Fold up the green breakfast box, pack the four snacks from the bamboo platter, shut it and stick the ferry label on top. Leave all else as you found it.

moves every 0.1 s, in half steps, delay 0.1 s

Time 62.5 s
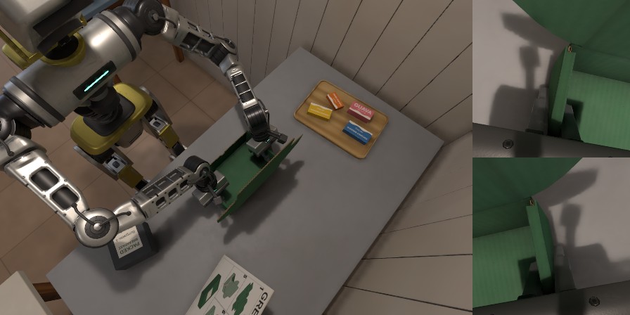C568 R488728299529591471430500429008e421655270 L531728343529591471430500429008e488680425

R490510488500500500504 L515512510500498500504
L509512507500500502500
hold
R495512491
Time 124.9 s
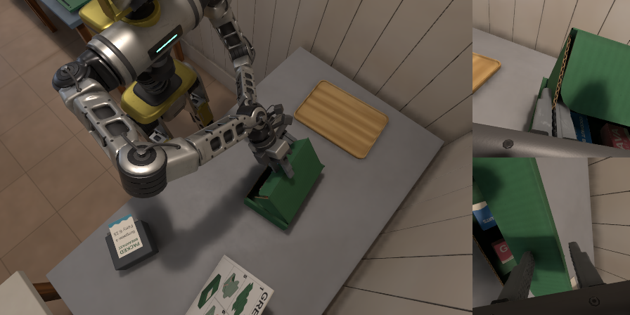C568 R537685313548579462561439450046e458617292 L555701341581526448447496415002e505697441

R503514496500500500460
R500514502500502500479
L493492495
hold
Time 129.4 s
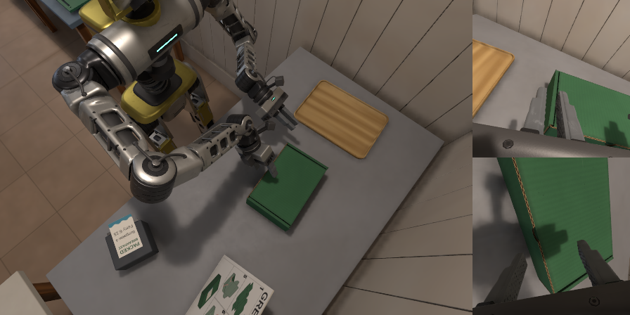C568 R522702320542584465568445451067e455623289 L551693356570541442443485420014e511690456

R407476445464500484495e456482471 L516504474501516535496
R405482445464500484500e456498473 L516504474503516535500
R403482444464500484497e440528466 L514504474503514535500
R403484446464502484500e425554462 L514506476503514535500e522490487
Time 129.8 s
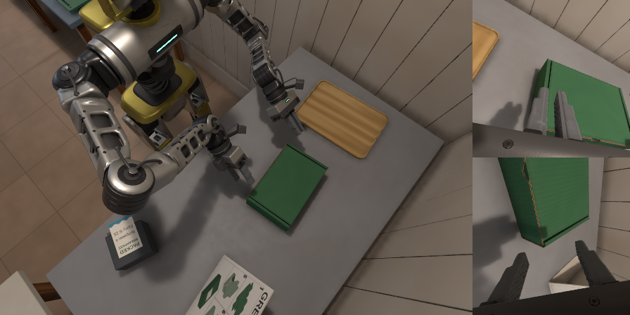C568 R502697308552567447561427468059e444623282 L554694350551557436440471426010e521685453

R401484446464502484497e411564464 L514504476503516533500e535476481
R401482448464500484500e397562470 L512502476503516533500e542472480
R401482448462500484500e384556478 L514502476503514533503
R401482448462502482500e372550488 L514502476503514535500
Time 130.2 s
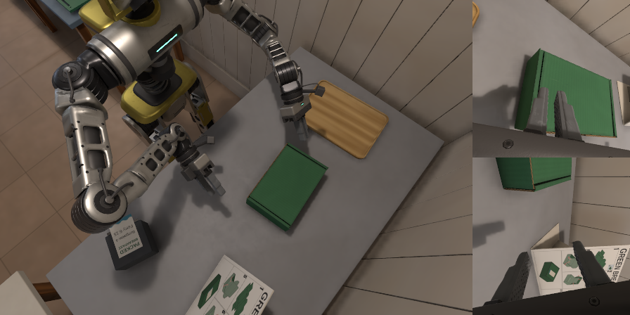C568 R479693295559541431550414491056e423636275 L558695345526569432441455432013e528680448

R401482448464502482495e360536500 L514502476501514535494
R398484452466502485500e350522513 L514502478501514535500
R395488457470500485496e348506529 L512500478503514533495
R393502471480500487500e356496540 L512498478503514533500
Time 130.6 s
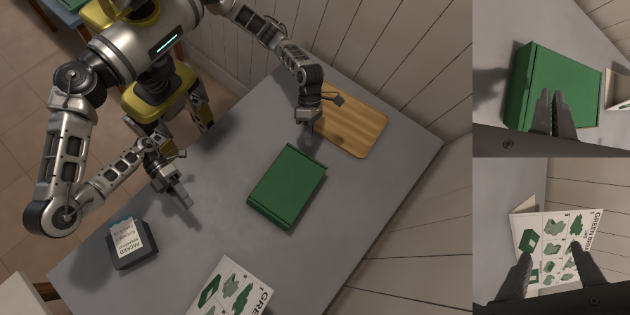C568 R460690286562519424540409509047e391640276 L561695340504573431447443437000e533677440

R393516485494500487497e375488549 L514498478501514533500
R395532500510502489500e402480547 L516500478501514533500
R399542511520502491496e425474541 L513498480501514531500
R400548517526500492500e444472534 L506498487501508520500
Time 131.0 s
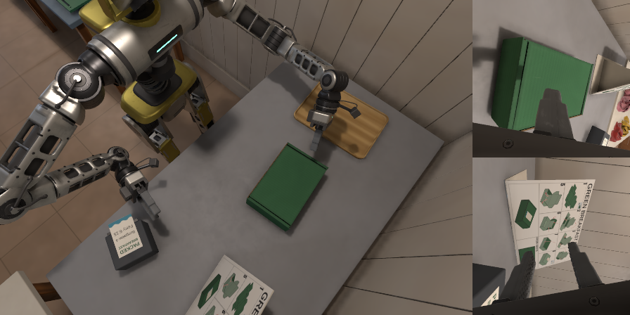C568 R437694283562514423532406509040e369637286 L564694335479571433456432442000e537672429

R400550519528500492496
R400550521528500492500 L500500500
R400552521529500494497
R400552519529502494500
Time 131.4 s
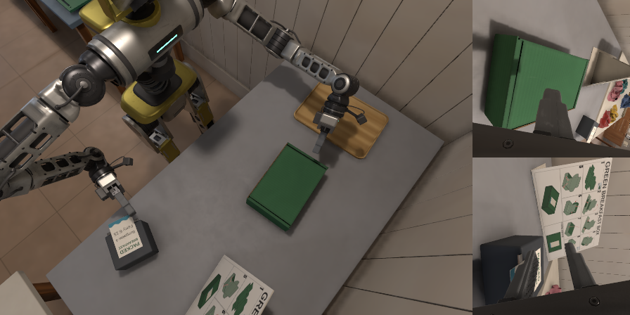C568 R416705287564525427526404490033e363632290 L564694334473569433459429443000e537672427

R408546518528502492500
R444528511517500495500
R479510505
hold
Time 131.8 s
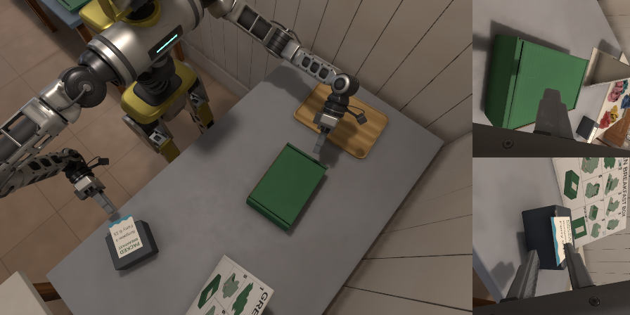C568 R400713290565534432523406475033e362632290 L564694334473569433459429443000e537672427

hold
R517502482500502500497
R532504466
R537504459500500502500
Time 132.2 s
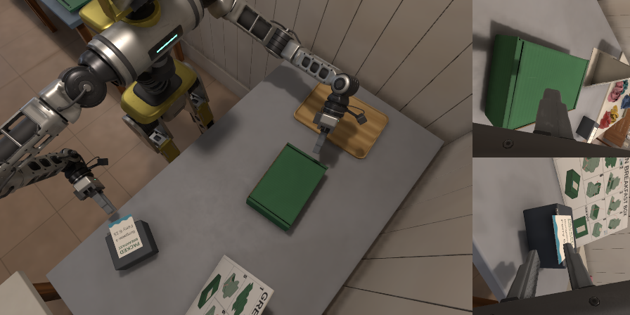C568 R402713288564534431523406475030e362631290 L564694334473569433459429443000e537672428

R532504463
R520502477
hold
R500500498
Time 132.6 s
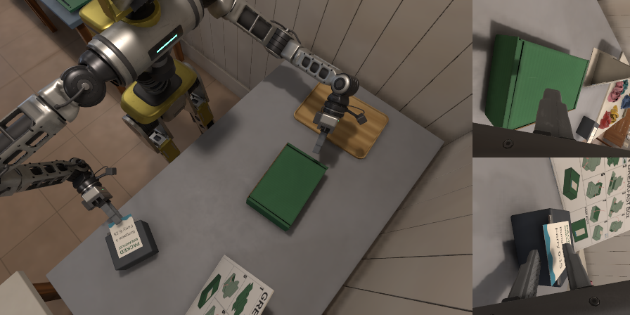C568 R408714282564535431524406475030e361629291 L565694334473569433459429443000e537672428

R500500500500500500470
hold
hold
hold
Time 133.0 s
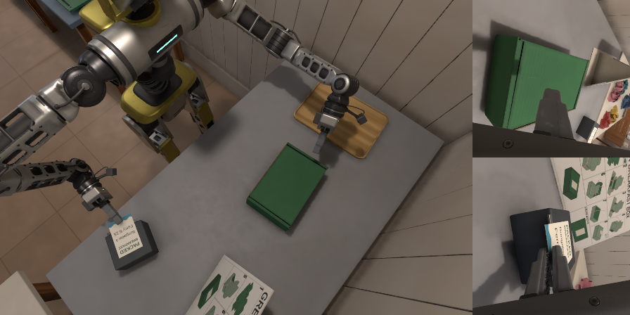C568 R408712281564532430521405475002e361629291 L565694335473569433459429443000e537672428

hold
hold
R498498502
R498484502
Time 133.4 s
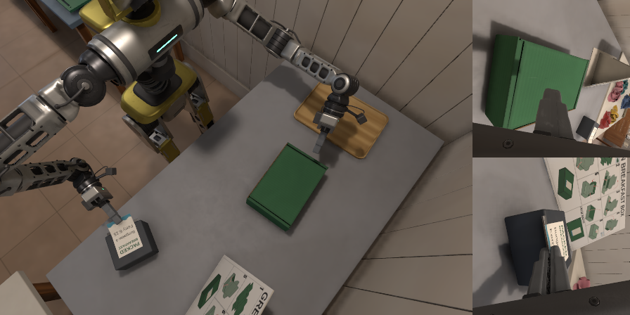C568 R408712281564531430520405475001e361629291 L565694334473569433459429443000e537672428

R500472502e483458518 Le500500498
R499464504499498506500e490456513
R497446504e487436520
R500428500e485420532
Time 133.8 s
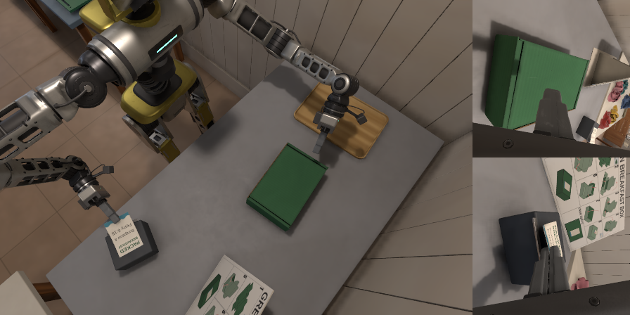C568 R408706282564534431523406474000e357619295 L564694334473569433459429443000e537672427

R500418500
R508422499496498499500
R543444497485496496500
R580468494471494493500
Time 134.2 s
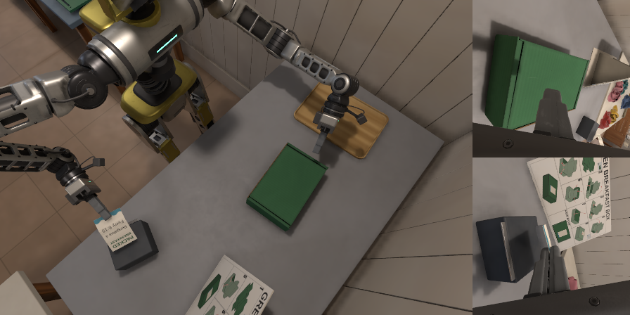C568 R409689281564533431523406477000e355605302 L565694334473569433459429443000e537672427

R599480491463492490500
R603480492463492490500
R602478496463492492500
R602478496463492492500
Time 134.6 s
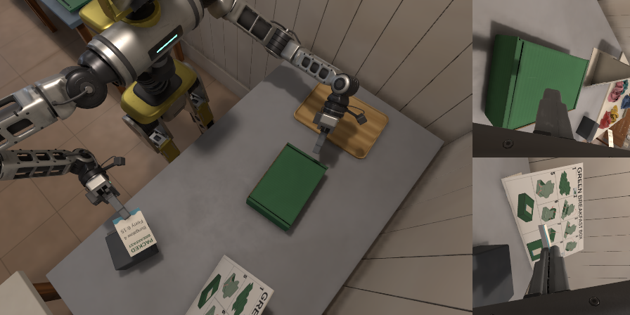C568 R431684280570510429517402503000e359623293 L564694334473569433459429443000e537672427

R600480495463492490500
R600480495463492490500
R602480498465492492500
R603482502467492493500
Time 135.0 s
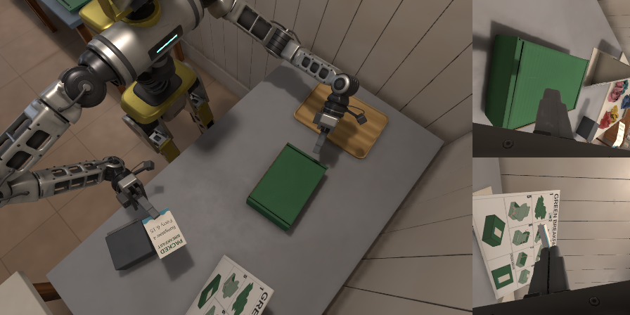C568 R452680280574486434509405531000e371640285 L564694334473569433459429443000e537672427

R606488510475492494500e573558473
R608496521486490498500
R606508535503488505500
R602520546517488511500
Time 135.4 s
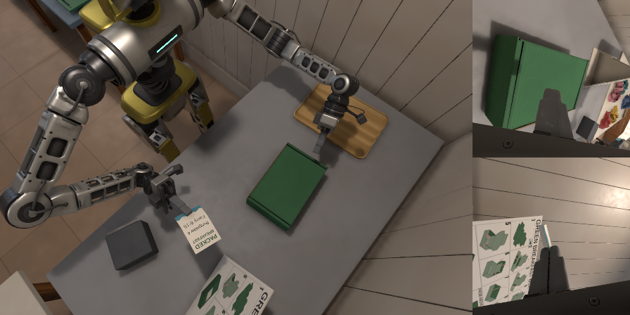C568 R475678283577473442503411545000e387652281 L565694334473570433459429443000e537672427

R599524554524488514500
R597526556530488515500e580532496
R596528558532488515500
R596528558530488515500
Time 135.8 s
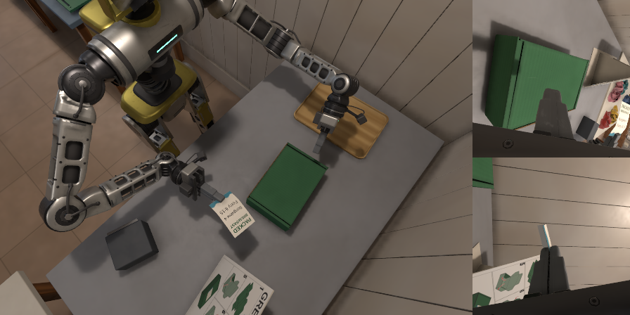C568 R496683295583492446509405529000e404660281 L564694334473569433459429443000e537672427

R594528557530490515500
R594528557530490515500e587522516
R594528559530488513500e586514518
R594526559530488513500e584510521
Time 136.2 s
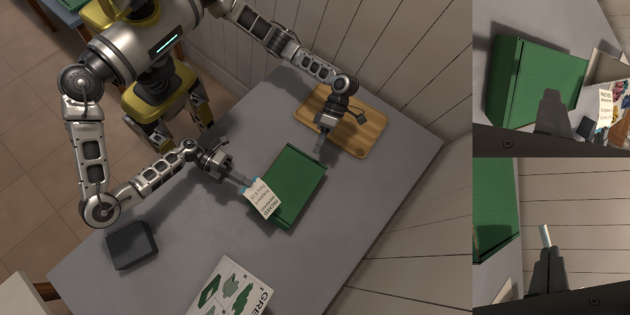C568 R517689308587512453519402508000e422665285 L564694334473569433459429443000e537672427

R594526559532488515500
R588524556530490515500
R553516535519492509500
R518506513
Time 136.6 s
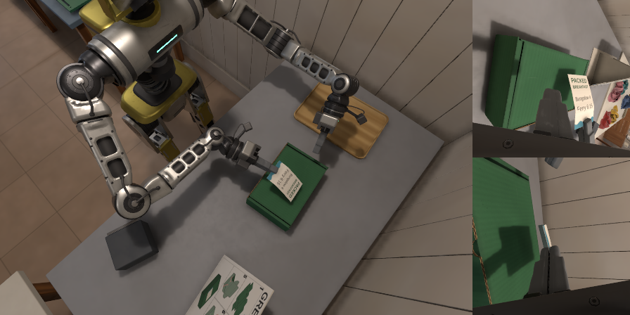C568 R536694321588530464528405489000e436667291 L565694334473569433459429443000e537672427

hold
R498500498
hold
hold
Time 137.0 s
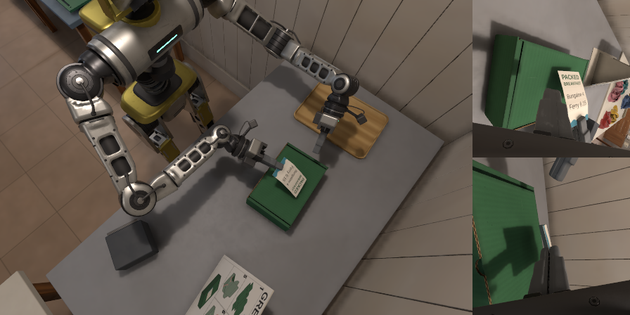C568 R536694321588531465529405489000e436667291 L565694334473569433459429443000e537672427

R498500498
R498500498
R498500498
hold
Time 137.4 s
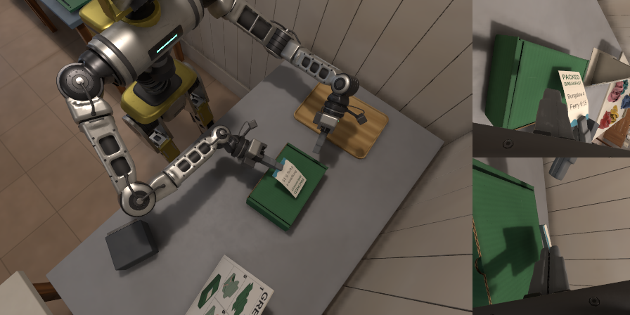C568 R536694321588531465529405489000e436667290 L565694334473569433459429443000e537672427

hold
hold
R500518500 L490512474504506503500
R500538502 L480524446507510507500
R500548502 L474528433507512509500
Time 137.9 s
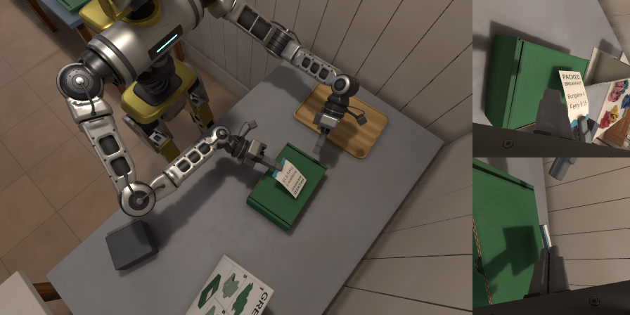C568 R536697321588531465529405489000e436669291 L563696331470570435458429443000e537671421

R500546502e500514510 L474528435507512507500
R499544504 L476526435507510507500
R500540502 L477526440507510507500
R498526500 L482528459
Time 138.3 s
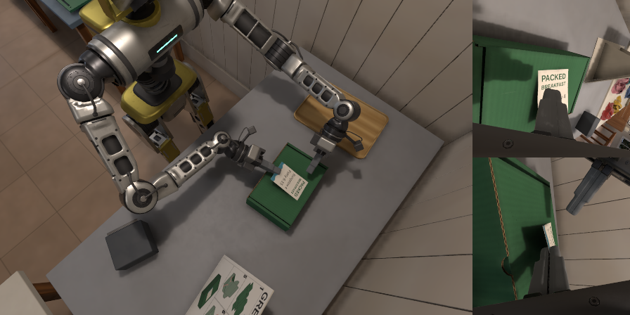C568 R536707321588531465529405489000e435672294 L558702316460571442458429443000e535664403

L487530478
L492532489500500500500
L491530491
L495530493
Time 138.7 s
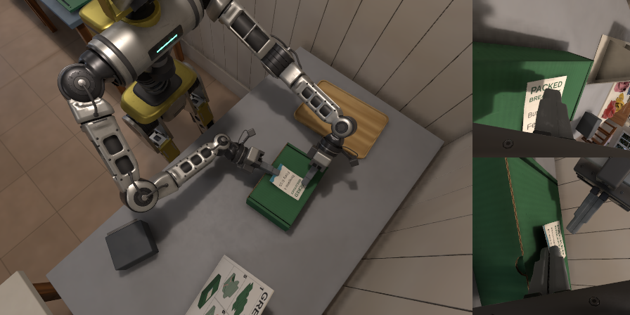C568 R536709321588531465529405489000e435673294 L555708312458571443458429443000e532662397

R500500500500500500511 L498526498
L502516500
hold
hold
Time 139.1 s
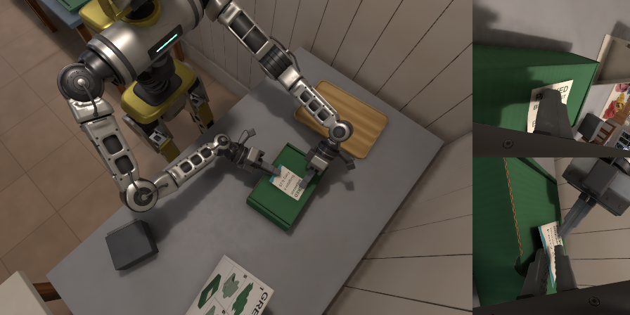C568 R536709321588531465529405489011e435672294 L555711311458570443458429444000e532662396

R497500504
R476494508501500504500
R457488516505502509500
R470484510509506518500
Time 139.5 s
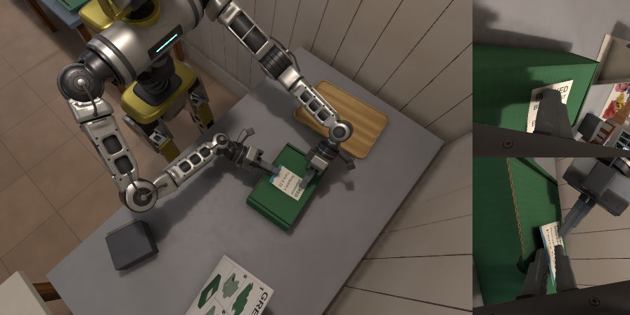C568 R532708323588533465531406488011e433672293 L555711311457570443458429444000e532662396

R498482498512508526500
R517480493513506530500e538466490
R522484489513506530500e542464492
R531488483514506528500e543466499
